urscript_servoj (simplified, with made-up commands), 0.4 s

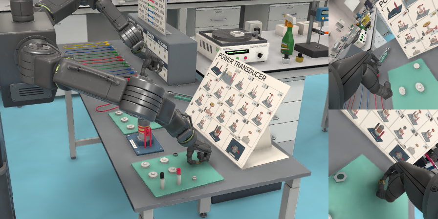R joints 83 49 -121 98 33 -39 81, 549 -231 7, 0 0 -100, 100 9 0, 6, tips 15 25 91, 15 51 92, 5 37 55, -8 34 50, -18 34 45. L joints 117 39 -130 117 60 -67 108, 523 178 183, 0 0 -100, -93 -36 0, 32, tips 12 -9 91, 13 -70 91, 6 -37 62, -8 -34 55, -18 -33 50. Torso joints 785. Base. Camera 9 -1325 753, 32 85 -41, 94 -35 2
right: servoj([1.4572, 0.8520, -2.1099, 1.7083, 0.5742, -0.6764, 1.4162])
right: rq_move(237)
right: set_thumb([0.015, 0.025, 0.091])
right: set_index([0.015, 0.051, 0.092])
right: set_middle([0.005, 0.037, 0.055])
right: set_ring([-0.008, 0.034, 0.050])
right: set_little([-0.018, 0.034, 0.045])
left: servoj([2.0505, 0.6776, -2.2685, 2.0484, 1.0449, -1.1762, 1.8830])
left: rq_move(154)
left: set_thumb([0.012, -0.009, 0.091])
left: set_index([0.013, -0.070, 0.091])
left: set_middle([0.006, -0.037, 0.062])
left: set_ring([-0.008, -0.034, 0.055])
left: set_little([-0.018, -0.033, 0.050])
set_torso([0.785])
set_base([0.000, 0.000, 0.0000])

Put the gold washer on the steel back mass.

right: servoj([1.4905, 0.8683, -2.1094, 1.7388, 0.6080, -0.6945, 1.3900])
right: rq_move(255)
right: set_thumb([0.015, 0.030, 0.089])
right: set_index([0.016, 0.046, 0.090])
right: set_ring([-0.008, 0.035, 0.049])
right: set_little([-0.018, 0.033, 0.044])
left: rq_move(153)
set_base([0.000, 0.000, -0.0001])
